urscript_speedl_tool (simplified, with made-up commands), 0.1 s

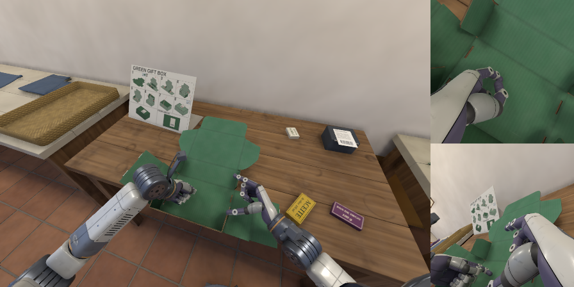R 57 484 265, -93 21 29, 24 -25 94, 71, tips 12 -12 122, 15 106 124, 6 43 74, -9 41 66, -21 39 60. L -66 561 284, 69 70 -18, 41 -58 -70, 0, tips 32 -78 94, 29 -109 119, 6 -41 64, -10 -37 59, -22 -37 55. Base. Head -7 45. Camera 603, 0 70 71, 100 0 0

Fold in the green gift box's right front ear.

right: speedl(in_tool([-0.062, 0.123, 0.003, 0.00, 0.00, 0.47]), a=5)
right: rq_move(64)
right: set_thumb([0.000, 0.000, 0.000])
right: set_index([0.000, 0.000, 0.000])
right: set_middle([0.000, 0.000, 0.000])
right: set_ring([0.000, 0.000, 0.000])
right: set_little([0.000, 0.000, 0.000])
left: speedl(in_tool([0.000, 0.000, 0.000, 0.00, 0.00, 0.00]), a=5)
left: rq_move(255)
left: set_thumb([0.000, 0.000, 0.000])
left: set_index([0.000, 0.000, 0.000])
left: set_middle([0.000, 0.000, 0.000])
left: set_ring([0.000, 0.000, 0.000])
left: set_little([0.000, 0.000, 0.000])
set_base([0.000, 0.000, 0.00])
set_head([0.00, 0.00])
